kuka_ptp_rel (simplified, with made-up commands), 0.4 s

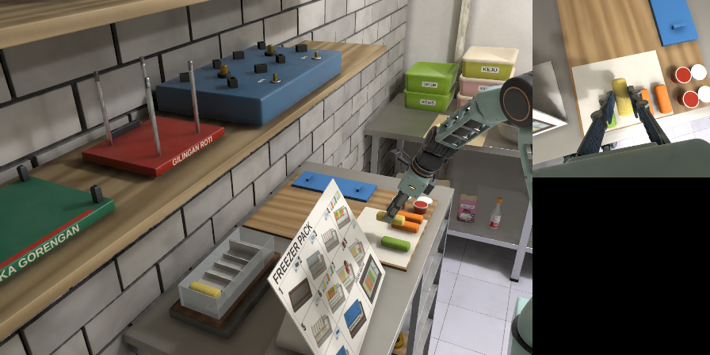R joints 4 16 -41 120 43 31 -78, 444 -293 97, 41 -14 -90, 1 -99 15, 31. Torso joints 340. Base. Camera 168 881 825, 45 -77 -46, -87 -48 -5

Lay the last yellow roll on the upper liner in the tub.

PTP_REL {A1 -6.84, A2 7.86, A3 1.10, A4 -10.96, A5 -3.59, A6 1.23, A7 13.71}
GRIP(0.0)
